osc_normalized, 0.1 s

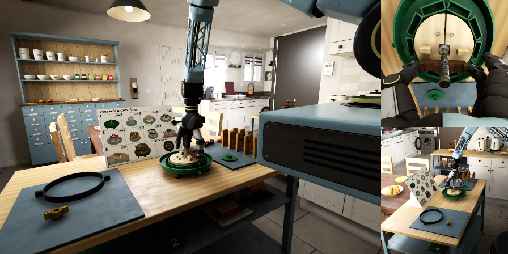R 698 -34 83, 1 1 -100, 99 -15 1, 102, tips 0 -66 176, 30 95 176, 0 60 178, -30 95 176. Camera 8 475 360, 79 -58 -19, -59 -81 -2

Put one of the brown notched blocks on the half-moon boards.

[0.001, 0.002, -0.021, 0.000, 0.000, 0.000, -0.15, 0.000, 0.000, 0.000, 0.000, 0.000, 0.000, 0.000, 0.000, 0.000, 0.000, 0.000, 0.000]
